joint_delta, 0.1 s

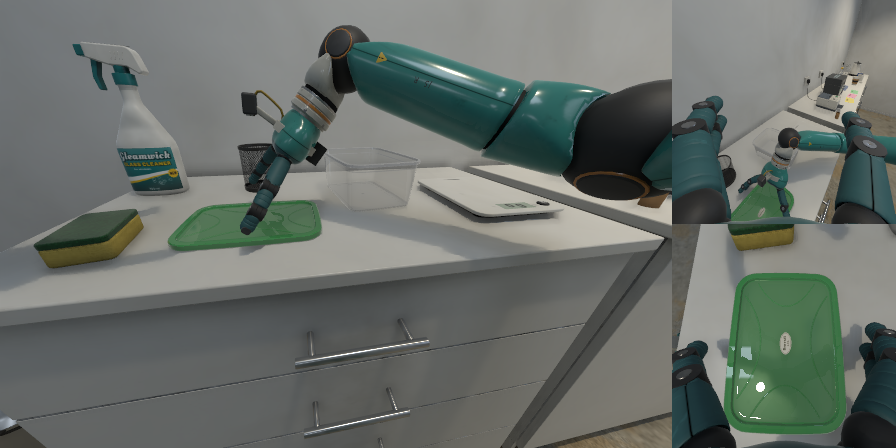R joints 76 29 -36 85 -103 79 -129, 538 56 37, -1 62 -79, 100 5 3, 126, tips 0 -91 135, 12 90 137, -12 90 137. L joints 73 43 4 136 -115 74 -67, 458 57 414, 59 -80 -7, -81 -59 -4, 126, tips 0 75 145, 12 -74 147, -12 -74 147. Torso joints 416. Camera 191 -15 158, 89 -15 -44, -17 -99 0

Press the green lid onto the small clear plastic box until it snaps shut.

R500495495494494493495500t500500500i500500500m500500500
